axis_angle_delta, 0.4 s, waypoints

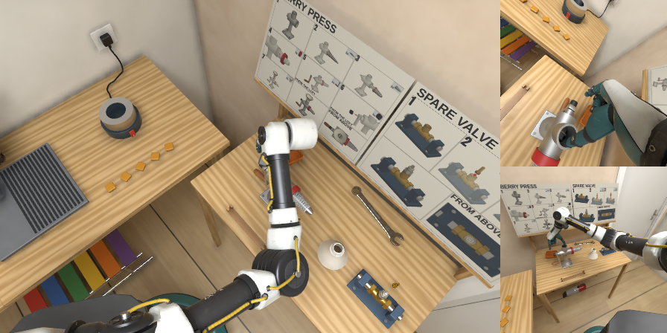R 450 -529 1055, -15 -9 -99, 86 49 -17, 64, tips 15 -7 124, 15 100 125, 6 44 74, -10 40 66, -21 39 60. Base. Camera -18 -376 1968, 45 -9 -89, -20 -98 0

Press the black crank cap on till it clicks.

position: 0.0 0.0 -0.6; rotation: 0.73 -0.58 -0.37 0.2; gripper: 6.4; thumb: 0.0 0.0 0.0; index: 0.0 0.0 0.0; middle: 0.0 0.0 0.0; ring: 0.0 0.0 0.0; little: 0.0 0.0 0.0
base: 0.0 0.0 0.0
